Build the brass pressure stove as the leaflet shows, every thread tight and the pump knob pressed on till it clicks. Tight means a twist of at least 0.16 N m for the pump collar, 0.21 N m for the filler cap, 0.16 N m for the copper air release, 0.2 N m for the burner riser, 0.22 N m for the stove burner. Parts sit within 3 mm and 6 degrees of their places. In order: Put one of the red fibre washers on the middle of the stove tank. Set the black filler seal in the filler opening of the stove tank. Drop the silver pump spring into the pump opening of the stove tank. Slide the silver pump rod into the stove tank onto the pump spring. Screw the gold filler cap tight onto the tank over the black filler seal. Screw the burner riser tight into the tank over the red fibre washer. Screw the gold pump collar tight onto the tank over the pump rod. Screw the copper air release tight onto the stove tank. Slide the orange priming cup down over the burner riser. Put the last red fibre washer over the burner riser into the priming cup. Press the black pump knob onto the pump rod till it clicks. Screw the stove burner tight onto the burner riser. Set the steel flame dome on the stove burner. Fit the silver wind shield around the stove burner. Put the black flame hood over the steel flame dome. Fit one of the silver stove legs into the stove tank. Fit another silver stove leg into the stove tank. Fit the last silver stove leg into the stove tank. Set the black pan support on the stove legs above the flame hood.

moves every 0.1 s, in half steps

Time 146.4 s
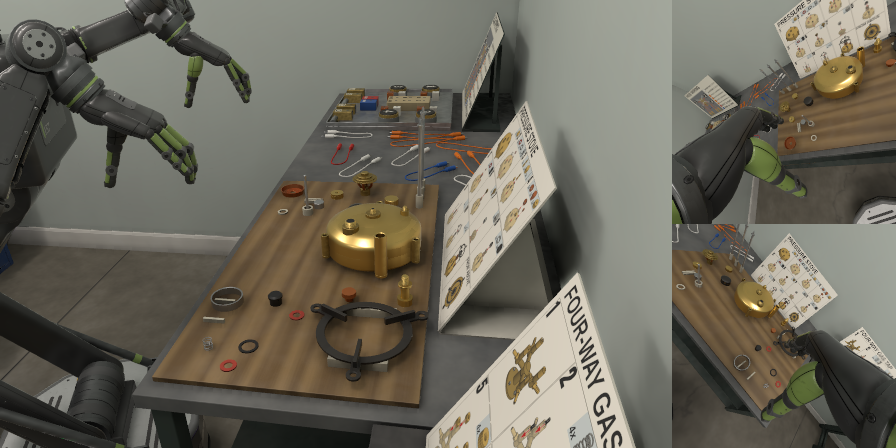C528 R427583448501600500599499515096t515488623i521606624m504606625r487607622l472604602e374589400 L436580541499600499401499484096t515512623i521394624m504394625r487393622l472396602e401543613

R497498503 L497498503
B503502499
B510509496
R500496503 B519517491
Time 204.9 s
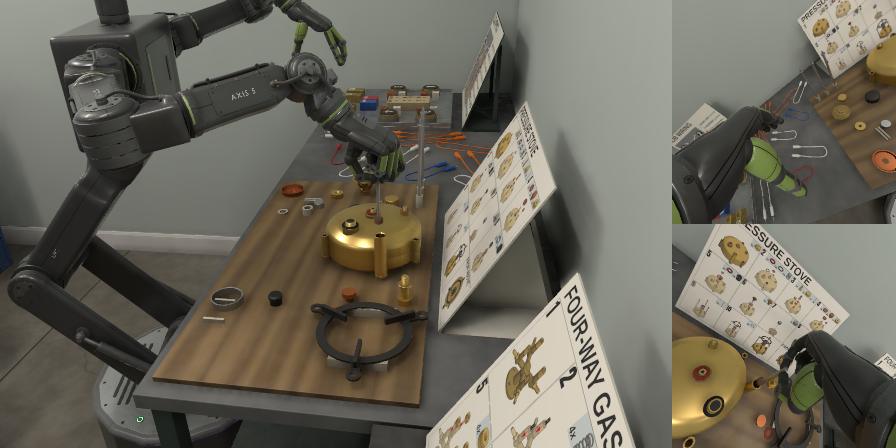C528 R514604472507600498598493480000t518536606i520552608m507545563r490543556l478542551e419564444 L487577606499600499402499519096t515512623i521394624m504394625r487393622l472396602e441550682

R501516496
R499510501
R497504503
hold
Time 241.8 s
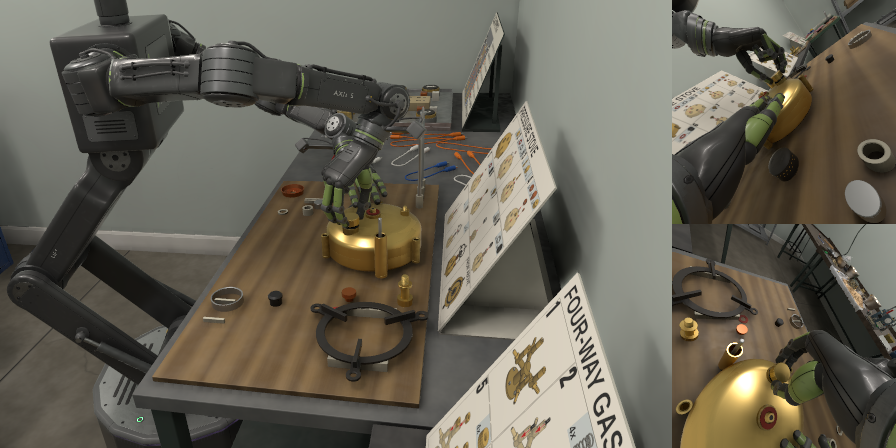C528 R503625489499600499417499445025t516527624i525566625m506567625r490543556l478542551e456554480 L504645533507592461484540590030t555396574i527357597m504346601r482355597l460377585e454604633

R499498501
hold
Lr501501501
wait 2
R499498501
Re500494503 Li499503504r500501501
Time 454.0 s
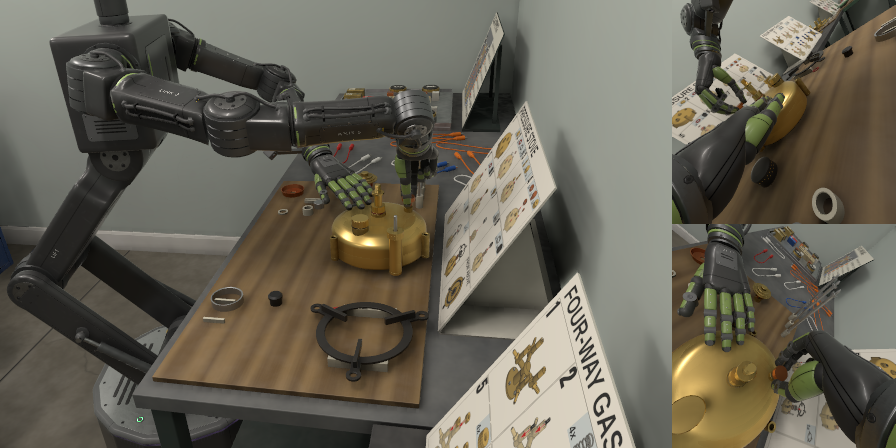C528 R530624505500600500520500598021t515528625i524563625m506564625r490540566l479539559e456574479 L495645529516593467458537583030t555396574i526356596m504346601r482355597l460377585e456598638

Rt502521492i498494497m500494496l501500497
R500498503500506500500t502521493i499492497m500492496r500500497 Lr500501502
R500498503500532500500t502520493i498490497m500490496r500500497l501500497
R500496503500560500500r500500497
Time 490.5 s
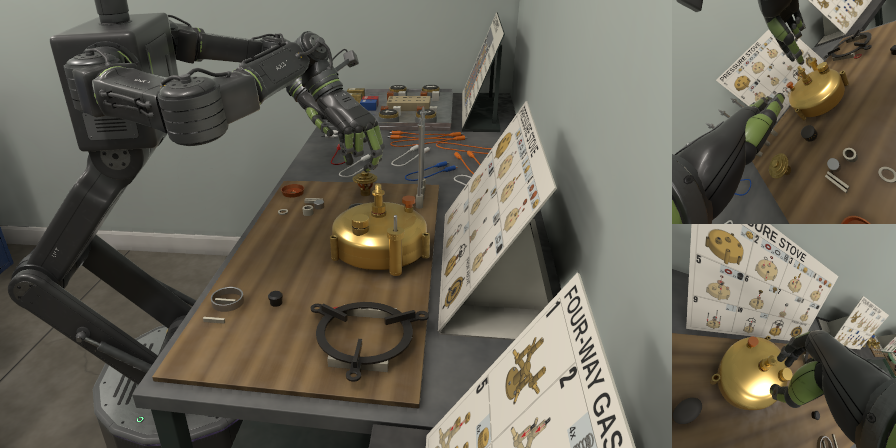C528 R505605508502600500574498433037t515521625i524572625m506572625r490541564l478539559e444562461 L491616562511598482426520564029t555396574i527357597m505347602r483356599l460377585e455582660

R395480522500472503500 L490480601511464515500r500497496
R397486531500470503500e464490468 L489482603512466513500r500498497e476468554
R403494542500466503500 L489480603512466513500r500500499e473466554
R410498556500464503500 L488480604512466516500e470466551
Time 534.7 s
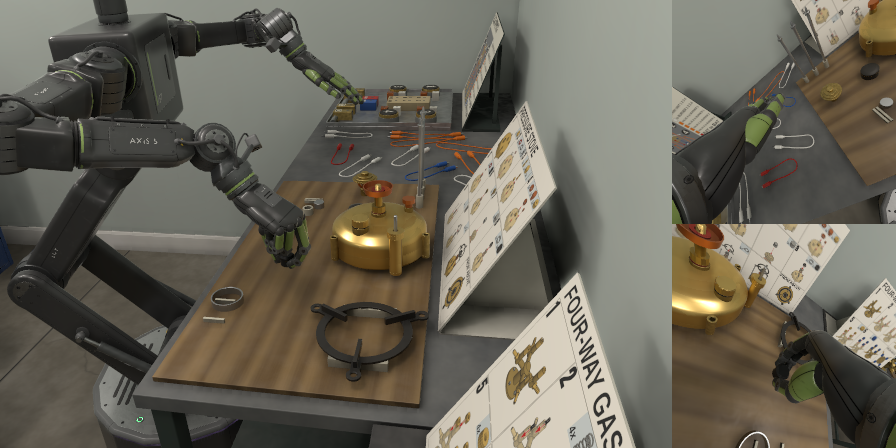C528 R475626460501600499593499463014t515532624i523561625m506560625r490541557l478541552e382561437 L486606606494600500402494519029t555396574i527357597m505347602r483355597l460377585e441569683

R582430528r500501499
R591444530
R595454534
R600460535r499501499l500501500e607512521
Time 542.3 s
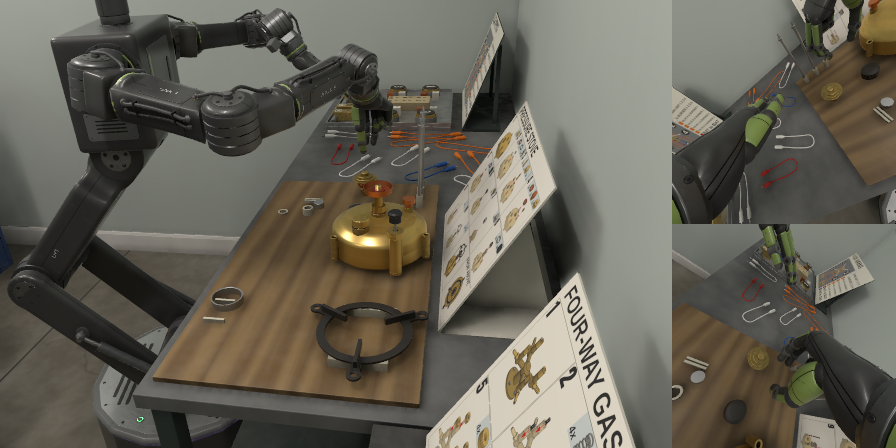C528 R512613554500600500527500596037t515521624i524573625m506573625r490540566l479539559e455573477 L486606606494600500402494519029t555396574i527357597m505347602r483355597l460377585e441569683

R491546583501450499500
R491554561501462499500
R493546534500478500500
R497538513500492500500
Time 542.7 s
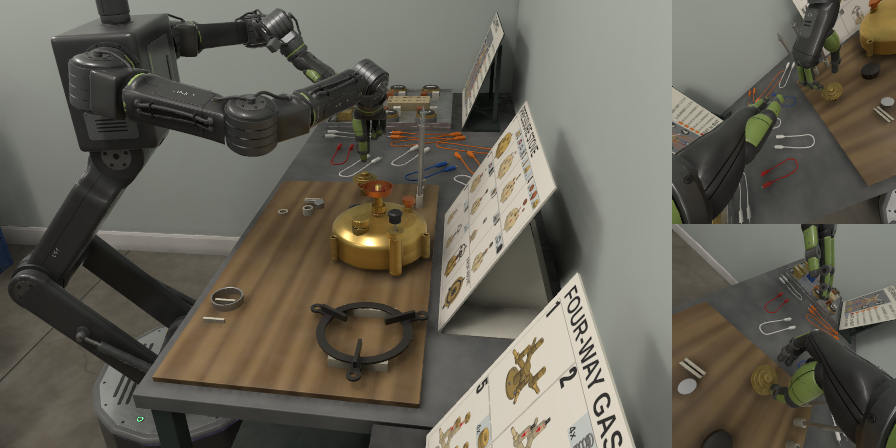C528 R511624566500600500503500600037t515521624i524573625m506573625r490540566l479539559e460578490 L486606606494600500402494519029t555396574i527357597m505347602r483355597l460377585e440569683

R499528501501498499500
R499518499
R499508499
hold
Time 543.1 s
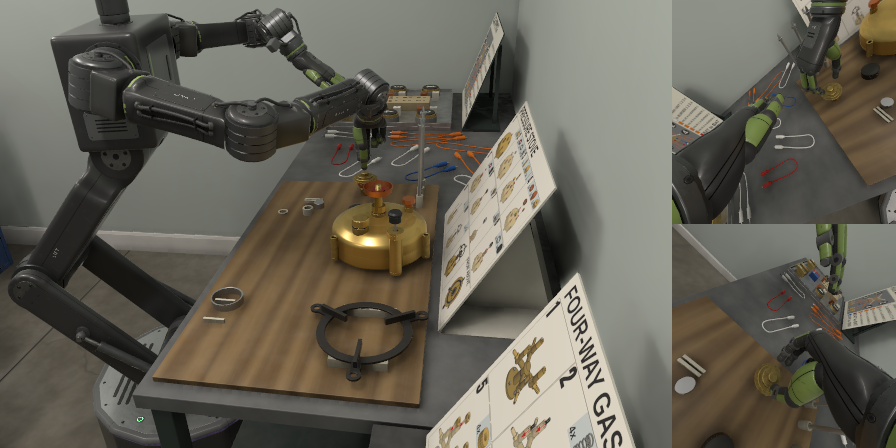C528 R511628566500600501503499600037t515521624i524573625m506573625r490540566l479539559e460581491 L486606606494600500402494519029t555396574i527357597m505347602r483355597l460377585e440569683

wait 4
R498498496
hold
hold
hold
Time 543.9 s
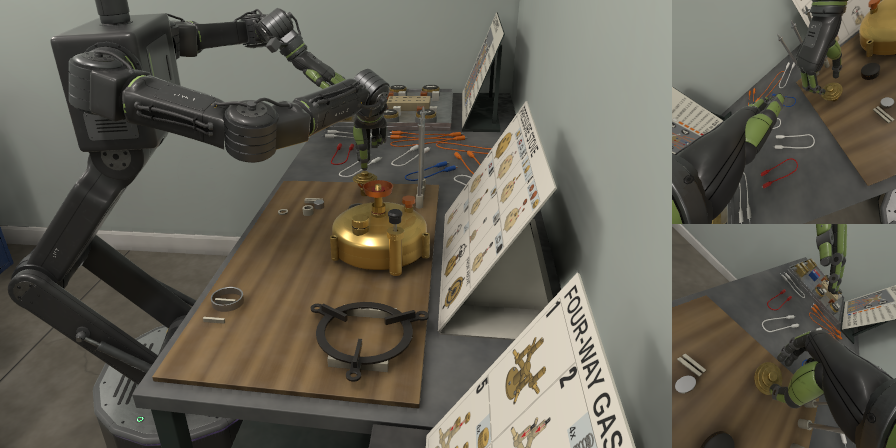C528 R511628566500600501503499600037t515521624i524573625m506573625r490540566l479539559e459581491 L486606606494600500402494519029t555396574i527357597m505347602r483355597l460377585e440569683

Rt500488500i500512500m500512500
Rt500481500i500519500m500519500
Rt500483500i500517500
hold
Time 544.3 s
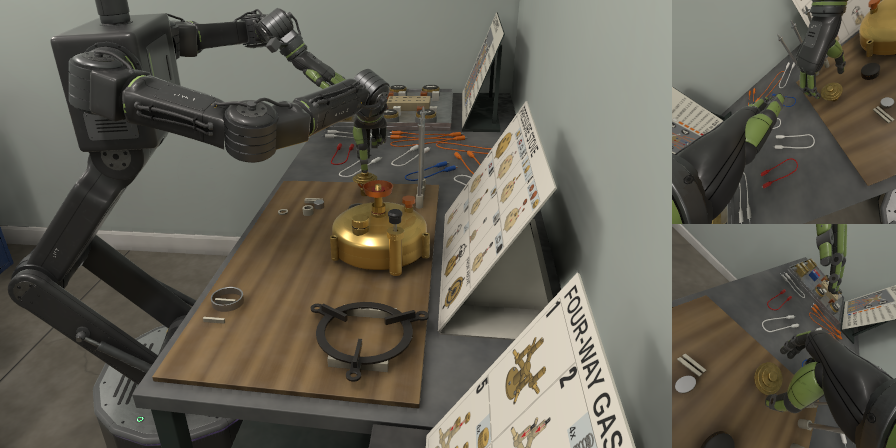C528 R511628566500600501503499600073t515503624i524591626m506591625r490540566l479539559e459581491 L486606606494600500402494519029t555396574i527357597m505347602r483355597l460377585e440569683

hold
hold
R499506499
R501522499
R501534499
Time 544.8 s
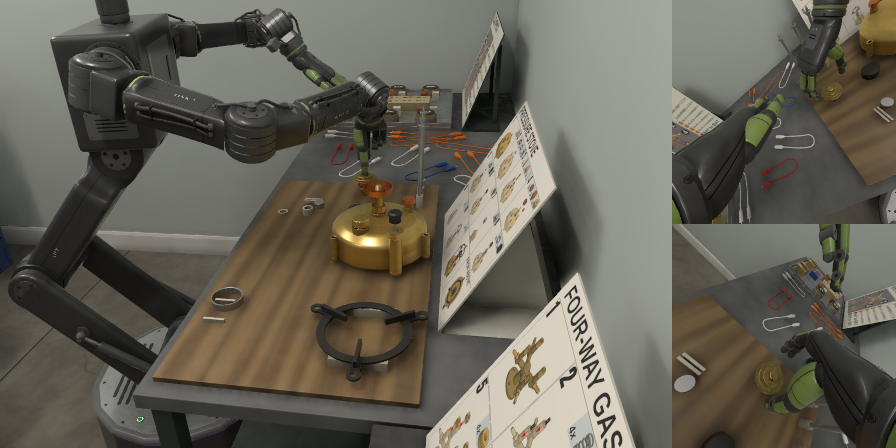C528 R512630566500600501503499600076t515501624i524592626m506592625r490540566l479539559e459582491 L486606606494600500402494519029t555396574i527357597m505347602r483355597l460377585e440569683

R499540499
R499538499
R499536499
R497530500e499508507
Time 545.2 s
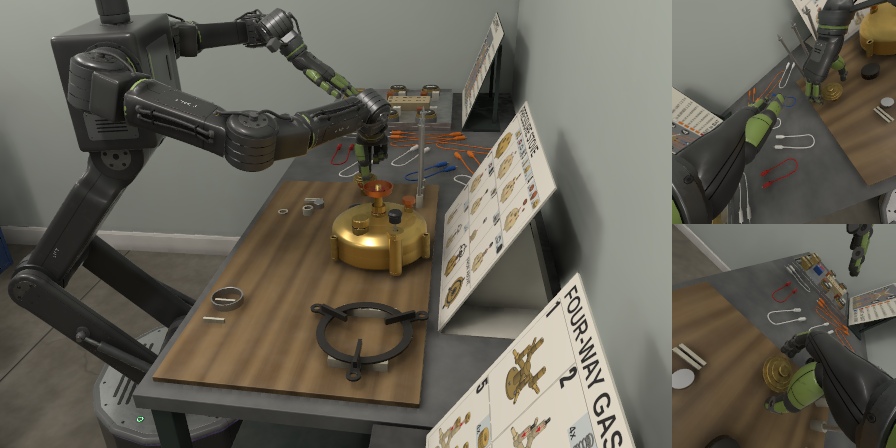C528 R512638565500600501503499600076t515501624i524592626m506592625r490540566l479539559e458587493 L486606606494600500402494519029t555396574i527357597m505347602r483355597l460377585e440569683

R497524500
R499514499
hold
hold
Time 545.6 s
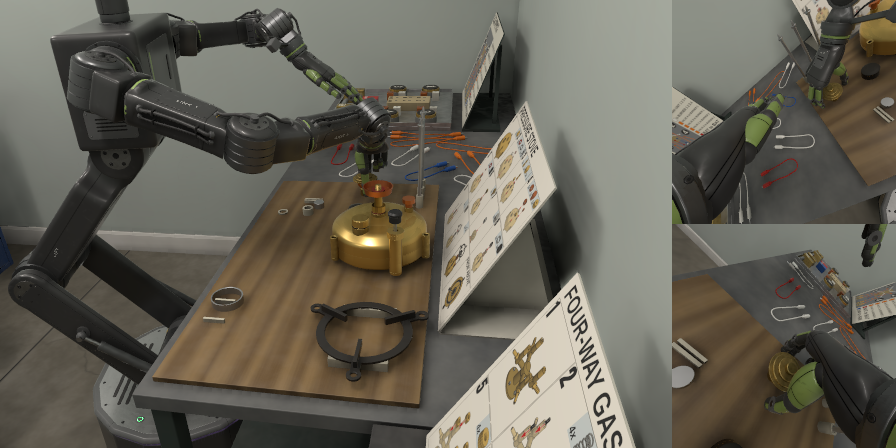C528 R512643566500600501503499600076t515501624i524592626m506592625r490540566l479539559e458588493 L486606606494600500402494519029t555396574i527357597m505347602r483355597l460377585e440569683

hold
Rt500505500i500496500m500495500
hold
Rt500505500i500496500m500495500
Rt500505500i500496500m500495500
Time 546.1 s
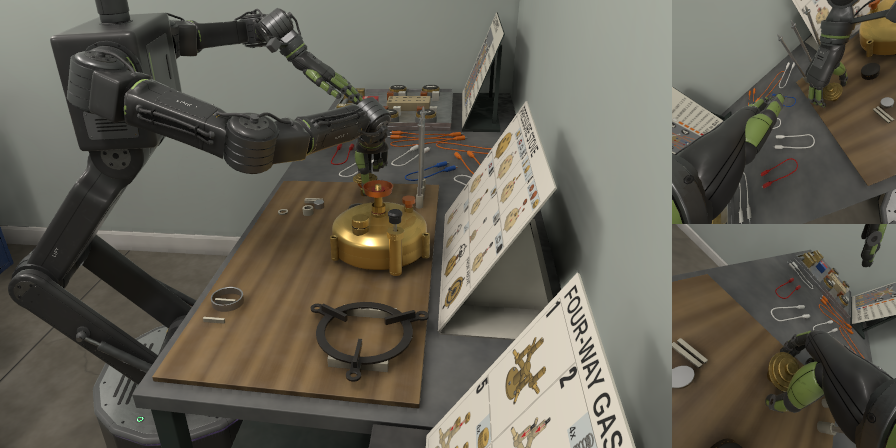C528 R512643566500600501503499600067t515506624i524588626m506587625r490540566l479539559e458588493 L486606606494600500402494519029t555396574i527357597m505347602r483355597l460377585e440569683

Rt500505500i500496500m500495500
Rt500504500i500496500m500495500
Rt500504500i500496500m500495500
Rt500504500i500496500m500495500
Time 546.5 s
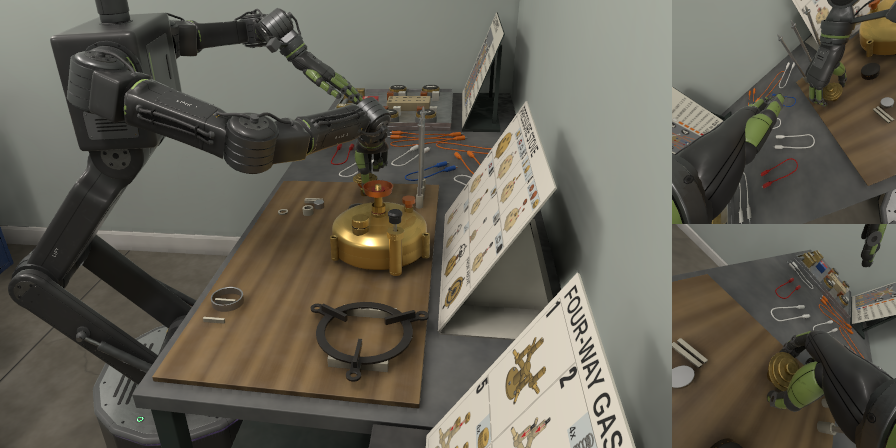C528 R512643566500600501503499600056t515511624i524583626m506581625r490540566l479539559e458588493 L486606606494600500402494519029t555396574i527357597m505347602r483355597l460377585e440569683

Rt500504500i500495500m500495500
Rt500504500i500495500m500495500
Rt500504500i500495500m500495500
Rt500504500i500495500m500495500
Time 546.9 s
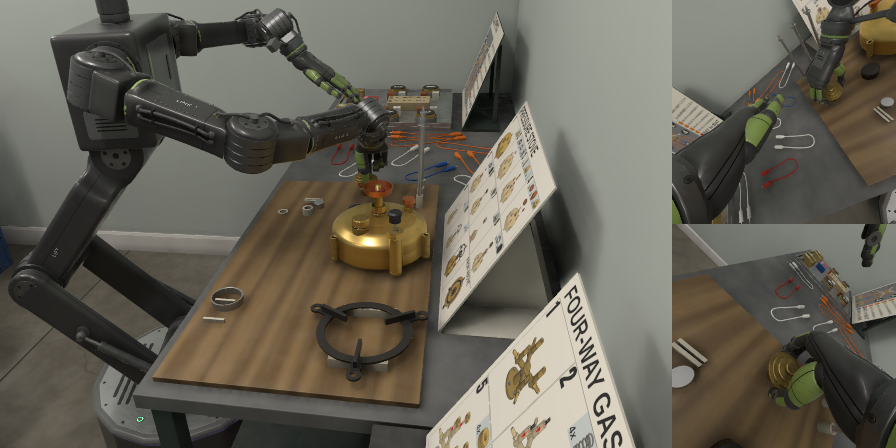C528 R512643566500600501503499600045t515516624i524577626m506574625r490540566l479539559e458588493 L486606606494600500402494519029t555396574i527357597m505347602r483355597l460377585e440569683

Rt500504500i500494500m500495500
Rt500499500i500499500m500495500
Rm500495500
Rt500503500i500497500m500499500
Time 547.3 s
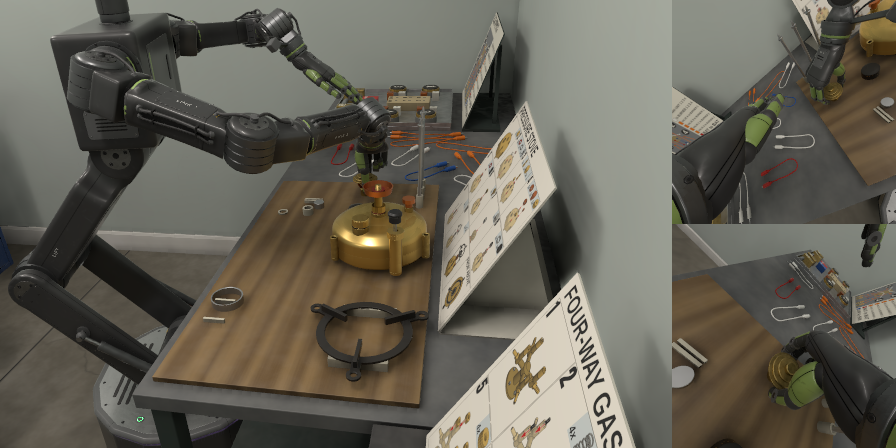C528 R512643566500600501503499600042t515515624i524575626m506569625r490540566l479539559e458588493 L486606606494600500402494519029t555396574i527357597m505347602r483355597l460377585e440569683

Rt501512499i500493499m500498499r500501498l500500499
Rt501518497i499491498m500495498r500500497l500500497
Rt501513498i499494499m500495498r500500497l501500497
Ri499494499r500500497
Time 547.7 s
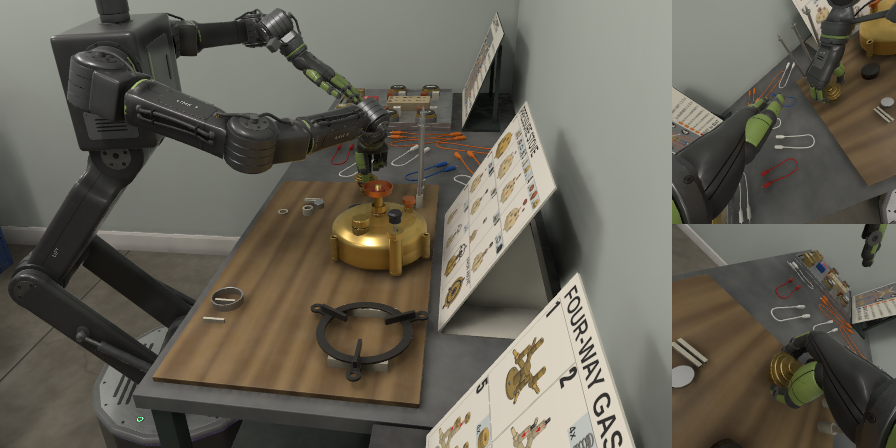C528 R512643565500600501503499600035t515521624i524573625m506568625r490540563l479539557e458588493 L486606606494600500402494519029t555396574i527357597m505347602r483355597l460377585e440569683

Ri499493499m500495498r500500497l501501498
R499488499r500500497l500500498
R499474499t501510498r500500497l500500498
R498454496500502500500r500501497l500500498
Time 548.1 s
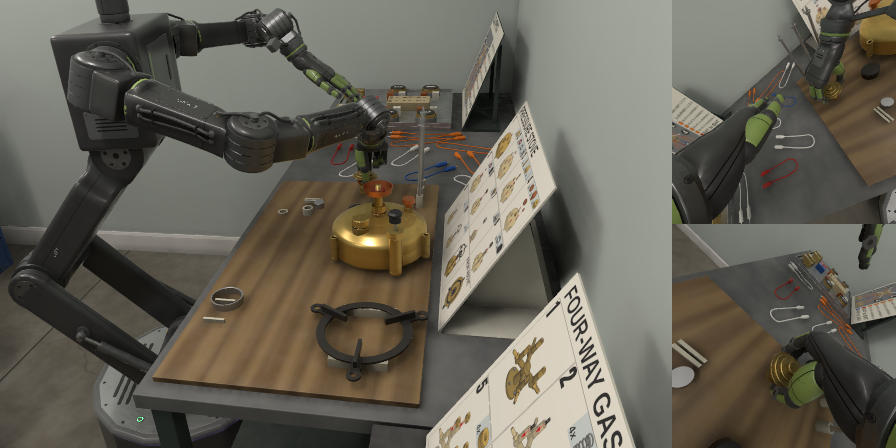C528 R512641565500600501503499600035t515521624i524573625m506568625r490540560l479540554e458587493 L486606606494600500402494519029t555396574i527357597m505347602r483355597l460377585e440569683

R498436490500504500500t501511498l500501498
R499420477500510500500t501512498i499491499m500494498r500501498l500501498
R501412460500520500500t501513498r500501498
R501416445500528500500i499491498l500501499e487458446 L498504490499502499500
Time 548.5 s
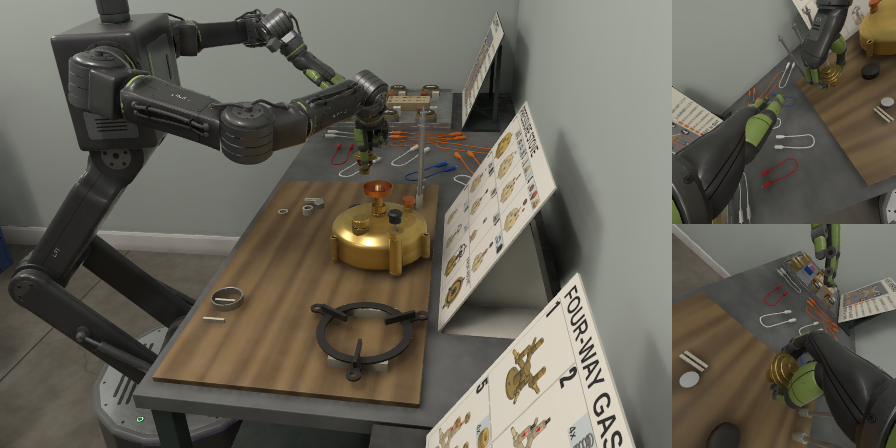C528 R512625561501600501511499599034t515522623i524573625m506568625r490541557l478541552e458580486 L486606606494600500402494519029t555396574i527357597m505347602r483355597l460377585e440569683

R502426435500534500500r500501499l500501499e479458439 L500514473498506496500
R500442431499536501500r499501499e475468443 L500520449497514495500
R502454432500536500500e470472444 L504520423495520490500
R500464433501536501500 L507518407492524488500
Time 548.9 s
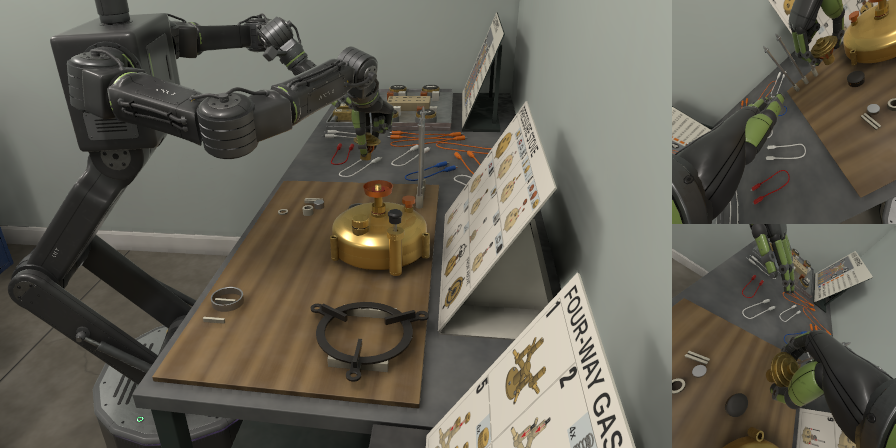C528 R513613547501600500536499593033t515522623i524572625m506568625r490542556l478542551e452572473 L487610596498600498404499528029t555396574i527357597m505347602r483355597l460377585e445572678

R502468432501536501500 L504518399492528488500
R502470432500536500500 L504518396491530486500
R500474433497536500500 L505516395491528486500e533524441
R499478435499536501500 L504516396491528486500e530522439
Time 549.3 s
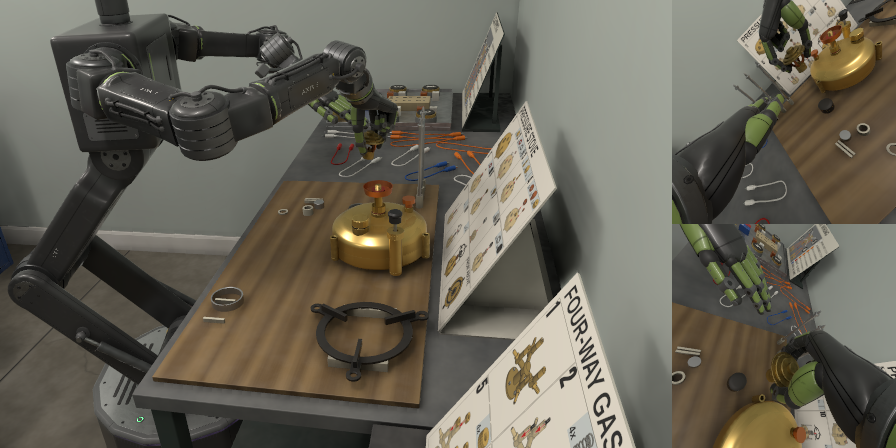C528 R513607532501600500560499580033t515522623i524572625m506568625r490542556l478542551e445569463 L489614573506599491413510548029t555396574i527357597m505347602r483355597l460377585e453578666

R501482436500536500500 L504516396489530485500e525526439
R502484435500536500500 L504520396489530485500e520530438
R500482433500536500500 L507524396491528486500e519528434
R499486432497536500500 L507528399491528486500e515530433
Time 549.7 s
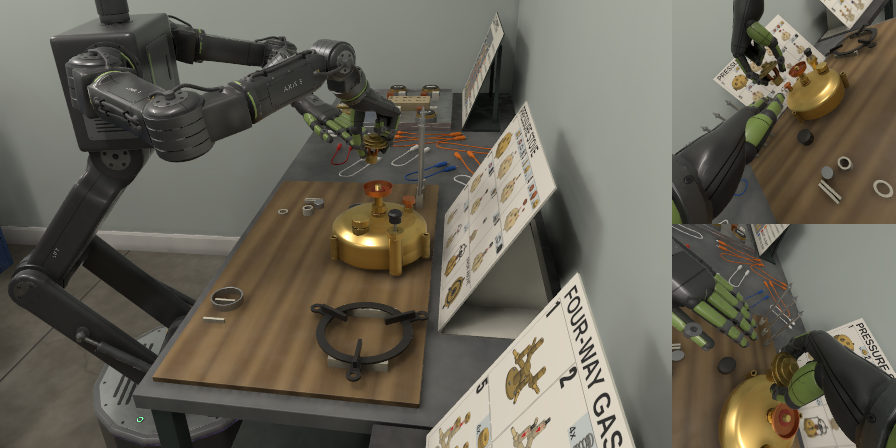C528 R514604518500600501580499561033t515522623i524572625m506568625r490542556l478542551e438566456 L491619550513598483427521564029t555396574i527357597m505347602r483355597l460377585e458583651

R500488433497534500500 L506534403491528486500e509532436
R501490439500532500500 L506542412491524486500e504534439
R501492448500530500500 L506556425491522489500e497538444
R499498459499524499500 L504560447494516492500e492538458
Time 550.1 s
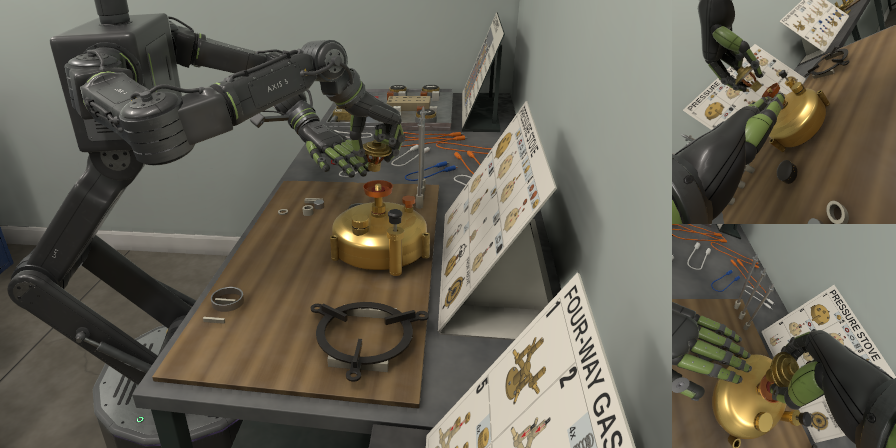C528 R514602504500600500592500539033t515522623i524572625m506568625r490542556l478542551e432565451 L492628530517595475442531576029t555396574i527357597m505347602r483355597l460377585e460590638

R500502473499516499500 L501558474e487538478
R498508487500508500500 L500550494497502497500e487532491
R498512496500504500500 L497536503
R499510501 L499524504
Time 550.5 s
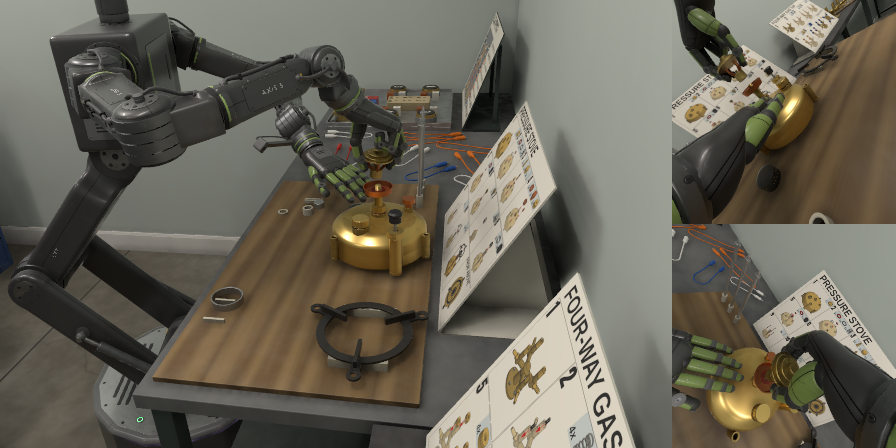C528 R515604500501600500595499532033t515522623i524572625m506568625r490542556l478542551e430565450 L493639526519594472446533577029t555396574i527357597m505347602r483355597l460377585e457596635

L497522503
L497520503
L496518504
L496518504m500501502
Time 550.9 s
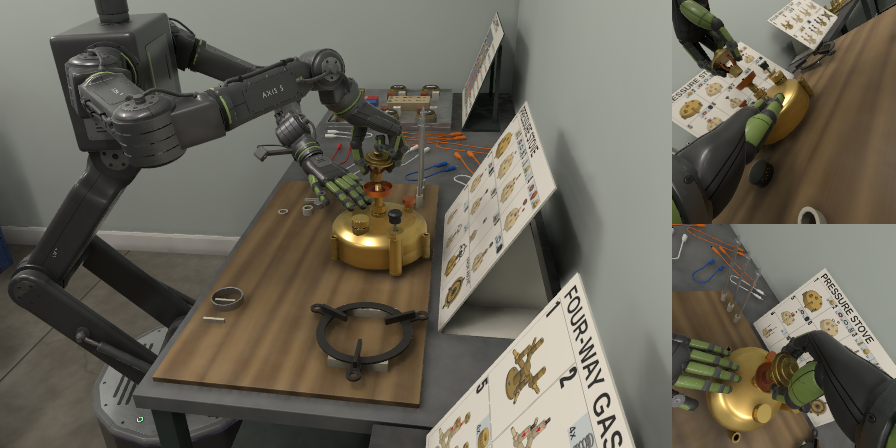C528 R515605500501600500595499532033t515522623i524572625m506568625r490542556l478542551e430566450 L493644527519594472446534577030t555396574i527357597m505345599r483355597l460377585e456600635

L498520506m500501502
L498524506
L498530506m500504505r500502503
L498530506
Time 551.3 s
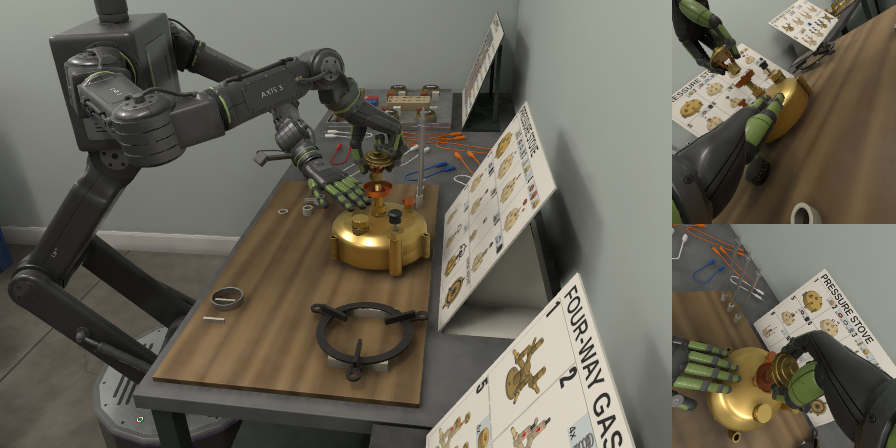C528 R515605500501600500595499532033t515522623i524572625m506568625r490542556l478542551e430566450 L492646527521593470447537576034t555396574i526353593m504341595r482352593l460377585e454603635

hold
hold
Li501505506m500507509r500505507
Ri499493499m500493497r500501500 Li501506507m501508510r500506507
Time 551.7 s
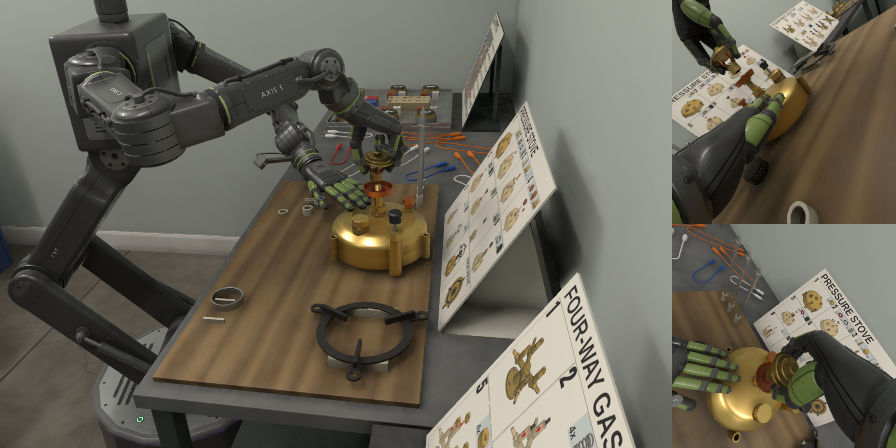C528 R515605500501600500595499532033t515522623i524572625m506568625r490542556l478542551e430566450 L493647527522592468447538576034t555396574i527352591m504341594r482351592l460377585e453604635

Li501506508m501509511r500507508
Li501508510m500510512r500507508
R499498504 Li501508509m500511512r500508509
Li501507508m500511513r500509510
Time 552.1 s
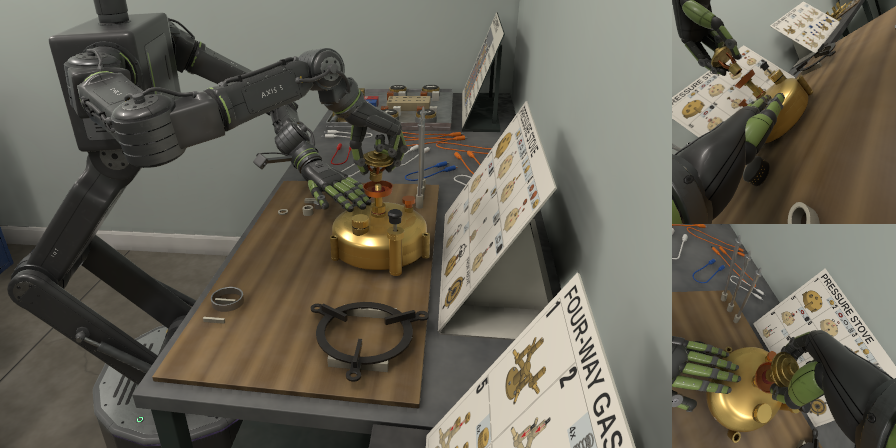C528 R515605500501600500595499532033t515522623i524572625m506567624r490543556l478542551e430566450 L493646527522592468447539576033t555396574i527354593m504342596r482352593l460377585e453604635

Li501508509m501512513r500509510
Li500509510r500509510
Lm501513514r500510510
Li500509509m501513514r500510510
R499498501497500497500 Li500509509m501513514
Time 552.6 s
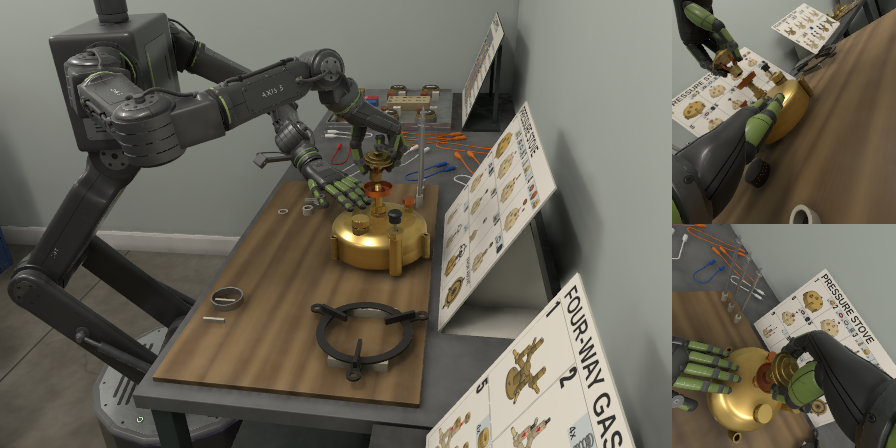C528 R515605500501600500595499532033t515522623i524572625m506567624r490543556l478542551e430566450 L493646526523592467448540575031t555396574i527356596m504344599r482355597l460377585e453604635

R499498501496500496500 Lm501514514r500509510
R499500501494500495500 Lm501515515r501509510
R499500501495500493500 Li501508509
R499500501495500493500 Lm501515515
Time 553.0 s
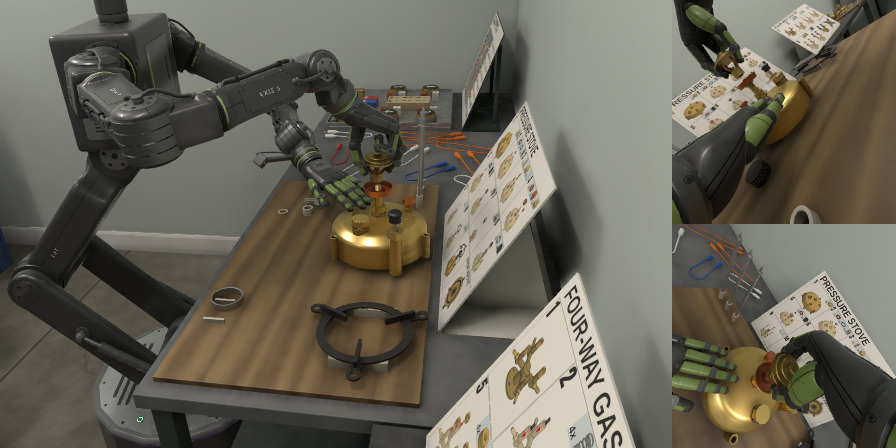C528 R515606500505600497595497532033t515522623i524572625m506567624r490543556l478542551e430566450 L493645526523592467448540575030t555396574i527357597m504345600r482355598l460377585e453604635

R499500501494500495500 Lm501515515r500508508
R500500503494500495500 Li500507507m501516515
R500500503495500493500 Li500509508
R499500501495500493500 Li500508508
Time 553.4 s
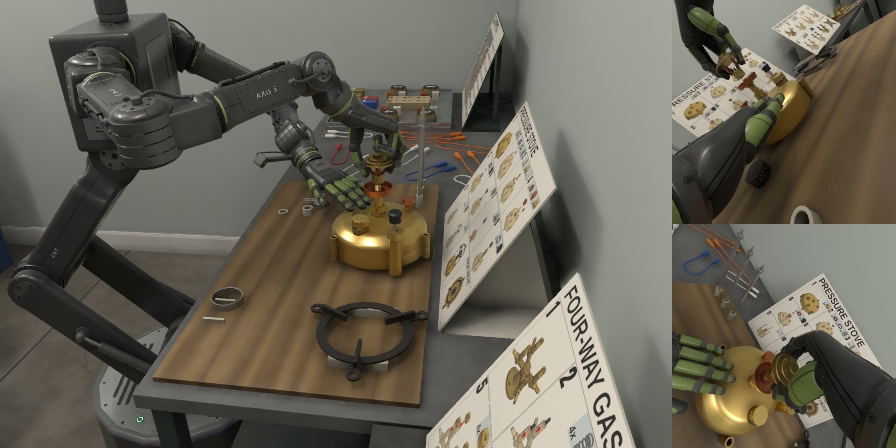C528 R515607500510599492595493532033t515522623i524572625m506567624r490543556l478542551e429566449 L493645526523592467448540575029t555396574i527357598m504346601r482356598l460377585e453604635

R497502503494500495500 Li500507507m501516515r501508507
R499506501
R499508501 Lm501516515r501507507
R499510501 Li501507506r501508508
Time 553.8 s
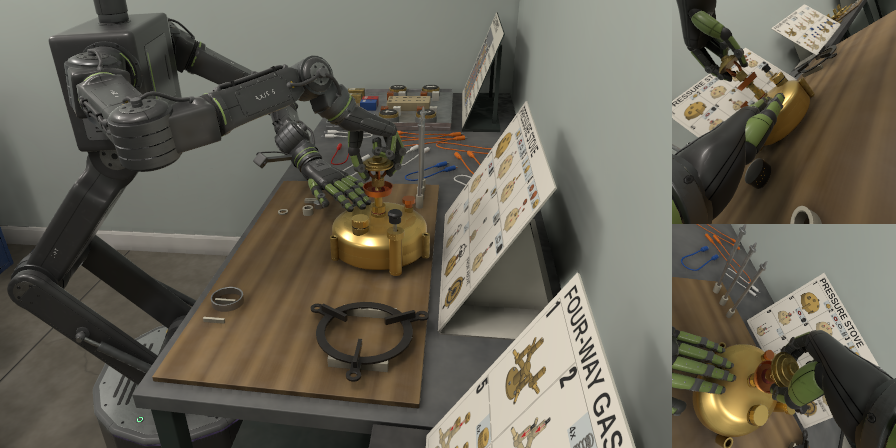C528 R515608500511599490594492532033t515522623i524572625m506567624r490543556l478542551e429567449 L493645526523592467448540575029t555396574i527357598m504346601r482356598l460377585e453604635

R499508501 Lr501507507
R499504501 Li500506506m501517515
hold
Lm501517516
hold
Rt502510499i499494500m500496499
Rt501503500i500498500m500498500 Lm501518516
Rt500499500i500501500m500501500 Lr501507507
Rt500497500i500502500m500503500 Lm501518517
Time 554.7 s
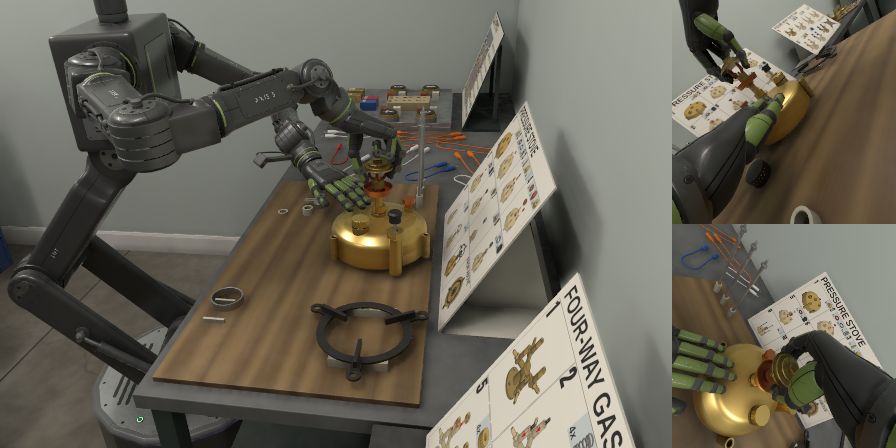C528 R515609500511599490594492532037t515520624i524574625m506569625r490543556l478542551e429567449 L493645526523592467448540575029t555396574i527357597m504346601r482356598l460377585e453604635

Rt500496500i500504500m500505500 Lm501518517
Rt500490500i500509500m500514500r500498503l501498502 Lm501519517
Rt500492500m500512500r501497504l500499503
Rt500496500i499504500m500507500r500498506l500498506 Li500505506r501506507
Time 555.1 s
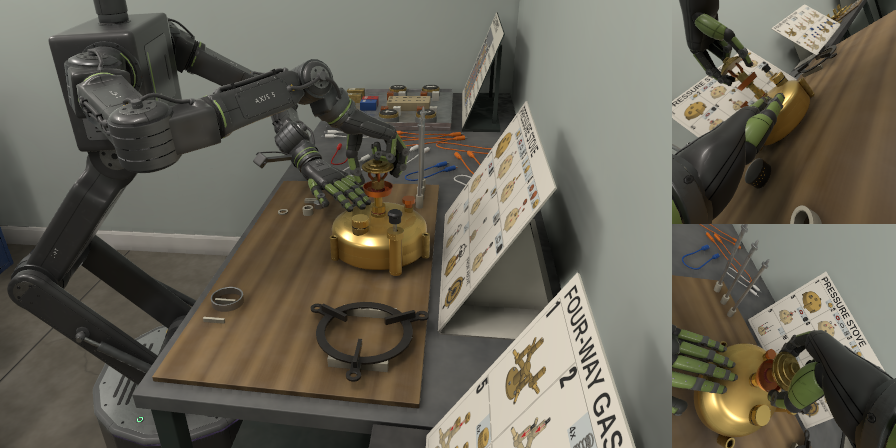C528 R515610500511599490594492532054t515512624i524582625m506581625r490541559l478540553e429567449 L493645526523592467448540575029t555396574i527357598m504346601r482356598l460377585e453604635

Rl500500504
Rt500500501
Rr500500502l501500502 Li500505505r501506506
R500496500506496505500r500500502 Li500504505m501520517r501505505
